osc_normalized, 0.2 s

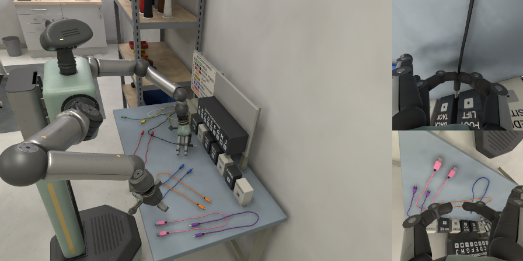R 282 -432 153, 28 26 -92, -52 85 8, 16, tips 0 -18 129, 23 99 132, 0 16 130, -23 99 132. L 592 5 29, 12 -22 -97, 68 73 -8, 0, tips 0 10 128, 23 -87 141, 0 -7 130, -23 -83 143. Base. Camera 99 -1102 1020, 36 73 -59, 92 -39 8

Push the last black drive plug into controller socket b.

[0.196, 0.162, -0.039, -0.007, 0.006, 0.007, 0.75, 0.000, 0.000, 0.000, 0.000, 0.008, -0.009, 0.000, -0.006, -0.002, 0.000, 0.008, -0.009, -0.025, 0.113, 0.228, -0.002, 0.009, 0.093, 1.00, 0.000, 0.027, 0.028, 0.000, 0.008, 0.005, 0.000, -0.042, 0.041, 0.000, 0.010, 0.004, 0.000, 0.000, 0.000]
